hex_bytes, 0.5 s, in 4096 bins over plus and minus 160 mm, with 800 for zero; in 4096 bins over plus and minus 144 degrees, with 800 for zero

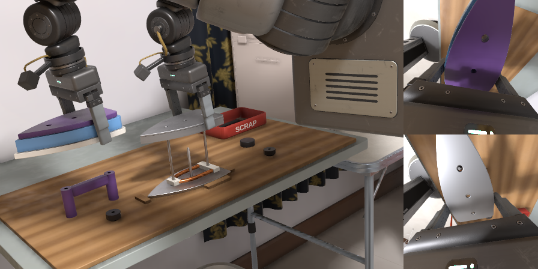R -52 312 1059, 10 99 9, -64 0 77, 97. L -237 271 906, 10 99 9, -65 0 76, 103. Base. Camera 1237, -3 31 95, 99 10 0

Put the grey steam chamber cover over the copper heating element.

8137F7893800800800345800800800800800800277800800800
